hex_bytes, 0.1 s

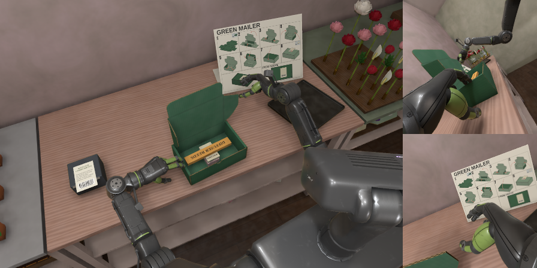R 124 817 839, -79 58 17, 20 -1 98, 58, tips 14 10 124, 24 83 125, 6 84 126, -9 40 66, -21 39 60. L -155 925 517, 53 77 35, -65 64 -42, 70, tips 15 -6 125, 24 -90 125, 7 -93 125, -10 -40 66, -22 -39 59. Base. Camera 1806, -5 80 60, 100 6 0

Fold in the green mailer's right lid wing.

7FC8088018008008006448008008008008008008008008008008008008008008008008008008008008006F8800800800800800800800800800800800800800800800800800800
